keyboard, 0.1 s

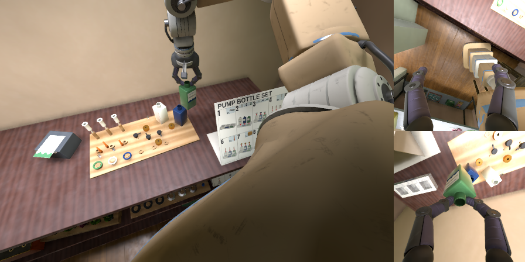R -37 370 516, 0 97 26, -100 -1 5, 18, tips 0 -17 145, 0 18 146. L -460 188 -80, 0 100 0, 67 0 75, 126, tips 0 75 146, 0 -74 147. Base. Head -48 53. Camera 1468, 0 80 60, 100 0 0

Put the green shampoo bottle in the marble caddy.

R> d22 r1 w19 e2 x15
